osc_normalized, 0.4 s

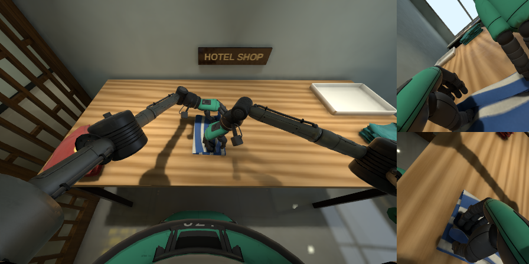R 406 -78 833, -4 -25 -97, 14 96 -25, 29, tips 14 25 125, 21 69 125, 4 69 125, -13 70 122, -28 72 110. L 562 -102 833, -3 -45 -89, 6 89 -46, 30, tips 15 -24 124, 21 -69 125, 4 -69 125, -13 -69 122, -28 -72 109. Base. Head 0 48. Camera 116 0 1326, 60 0 -80, 0 -100 0

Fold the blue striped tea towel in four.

[0.019, 0.074, 0.048, -0.014, 0.001, 0.014, 0.39, 0.000, 0.000, 0.000, 0.000, 0.000, 0.000, 0.000, 0.000, 0.000, 0.000, 0.000, 0.000, 0.000, 0.000, 0.000, 0.004, 0.008, 0.008, -0.021, -0.001, 0.063, 0.38, 0.000, 0.000, 0.000, 0.000, 0.000, 0.000, 0.000, 0.000, 0.000, 0.000, 0.000, 0.000, 0.000, 0.000, 0.000, 0.000, 0.000, 0.000, 0.000, 0.000]
